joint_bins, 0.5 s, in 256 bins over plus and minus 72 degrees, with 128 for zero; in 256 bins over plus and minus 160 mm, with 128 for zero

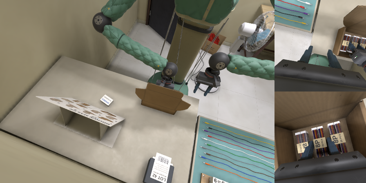R joints 51 31 -95 114 20 -77 84, 599 13 824, 46 8 -88, 15 -99 0, 44. L joints 45 57 -78 135 39 -87 86, 519 207 948, 26 4 -97, 15 -99 0, 50. Torso joints 866. Base. Camera 1101 50 1641, -50 -20 -84, -45 89 5

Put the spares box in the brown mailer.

135 130 132 138 136 119 127 103 128 128 128 128 128 128 128 117 127 128 128 128
